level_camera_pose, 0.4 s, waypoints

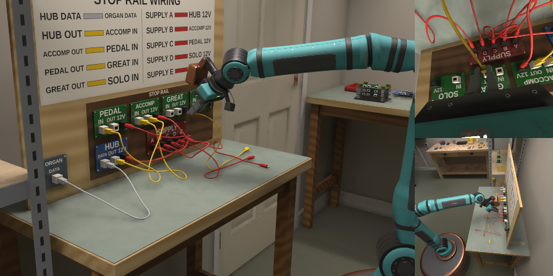R -37 331 1517, -56 71 43, -61 0 -79, 12. Base. Camera 1374, 0 27 96, 100 -1 0
R491583629444571543439500421012 B500500500

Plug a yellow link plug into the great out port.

R489584631444571543439500421000
